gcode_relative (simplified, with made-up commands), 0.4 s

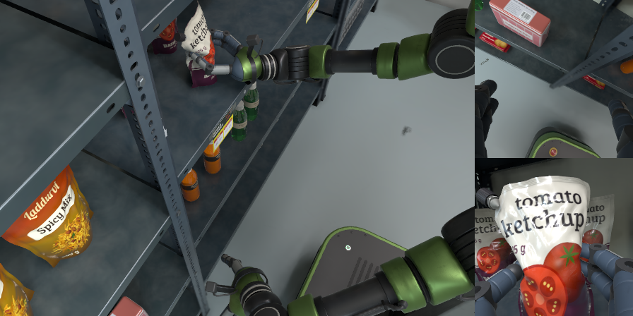R 679 -70 1028, 97 17 19, 17 -98 0, 43, tips 0 -31 145, 12 29 146, -12 28 147. L 388 349 804, 50 6 -86, 34 -93 13, 126, tips 0 75 145, 12 -74 147, -12 -74 147. Camera 249 525 1665, 27 -48 -84, -87 -49 0

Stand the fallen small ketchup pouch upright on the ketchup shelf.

T1 G91 G1 X0.1 Y-0.4 Z1.9 A0.0 B0.0 C0.0 S27.6
